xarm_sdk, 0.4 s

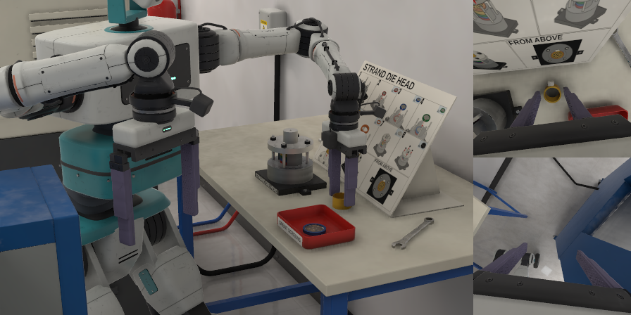R 479 -345 225, 0 0 -100, 0 -100 0, 128. L 390 337 27, 0 0 -100, 87 -50 0, 60. Base. Camera 1273 -1132 706, -60 73 -32, 78 63 -2
right.set_servo_cartesian([479.2, -344.9, 224.8, -180.0, 0.0, 0.0])
right.set_gripper_position(850)
left.set_servo_cartesian([389.5, 337.0, 26.8, -179.8, -0.1, 60.3])
left.set_gripper_position(399)
base.move(0.0, 0.0, 0.0)

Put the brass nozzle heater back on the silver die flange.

right.set_servo_cartesian([479.1, -344.9, 224.8, -180.0, 0.0, 0.0])
left.set_servo_cartesian([389.3, 337.0, 16.5, -180.0, -0.1, 60.3])
left.set_gripper_position(133)
